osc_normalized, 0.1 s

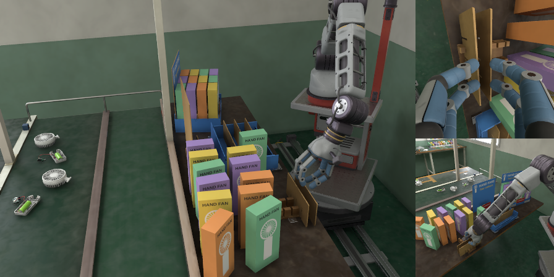R 944 124 113, 29 -35 -89, 57 -69 45, 15, tips 18 -15 147, 18 15 146, -18 16 146, -18 -16 147. Base. Camera 1988 414 834, -75 -46 -47, -50 86 -4

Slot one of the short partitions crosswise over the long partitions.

[-0.002, 0.007, -0.033, 0.000, 0.000, 0.000, 0.76, 0.000, 0.000, 0.000, 0.000, 0.000, 0.000, 0.000, 0.000, 0.000, 0.000, 0.000, 0.000, 0.000, 0.000, 0.000]
